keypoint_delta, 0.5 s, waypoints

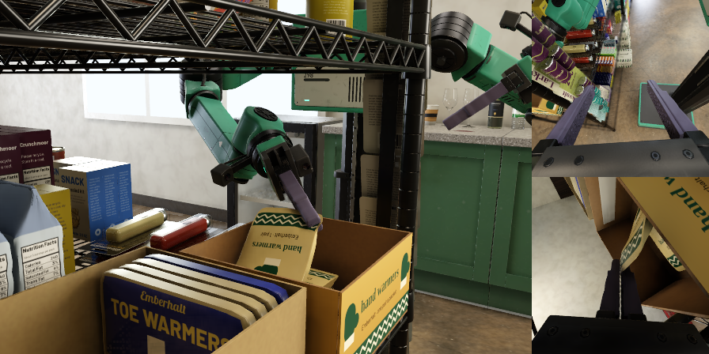R 58 168 584, 31 39 -87, 30 83 48, 2. L 305 60 801, -74 62 28, 38 4 92, 80. Camera 291, 0 19 98, 100 -1 0

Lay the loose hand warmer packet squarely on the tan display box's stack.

R506513499513542524522538539 L500500500501500500501500500
